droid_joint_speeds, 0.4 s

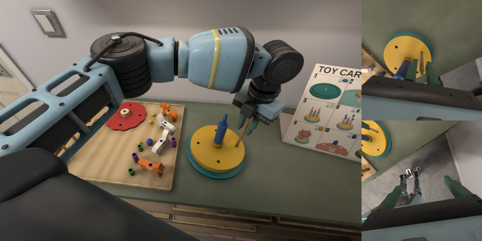R joints 143 55 -68 124 -48 115 -99, 300 -246 364, 0 0 -100, 0 -100 0, 110. L joints 122 3 -95 72 99 -89 39, 529 -36 147, 0 0 -100, -49 -87 0, 22. Torso joints 429. Base. Head 23 46. Camera 176 31 490, 64 27 -72, 39 -92 0

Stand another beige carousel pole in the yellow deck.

[0.00, 0.00, 0.00, 0.00, 0.00, 0.00, 0.00, 0.00, 0.18, 0.01, 0.16, -0.06, 0.11, -0.23, -0.04, 0.80, 0.000, 0.000, 0.000, 0.000, 0.00, 0.00]
